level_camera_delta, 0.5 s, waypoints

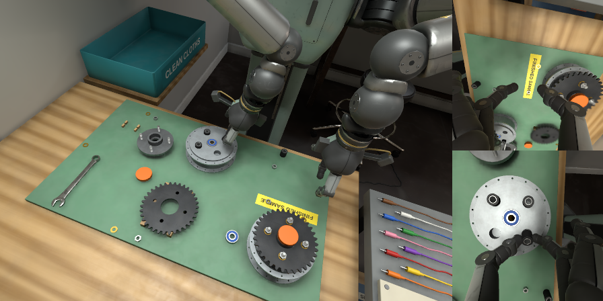R 61 542 522, -26 95 17, 26 -10 96, 13, tips 0 -17 144, 23 78 145, 0 14 147, -23 79 145. L 273 481 333, 0 100 1, -26 1 -97, 32, tips 0 26 145, 23 -103 129, 0 -24 146, -23 -100 132. Base. Camera 626, 8 76 65, 99 -10 0

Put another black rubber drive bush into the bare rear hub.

R495502502486500468487t500519492i500500500m500471485r500500500 L499500500500500500499t500501500i500500500m500500500r500496496 B500500500
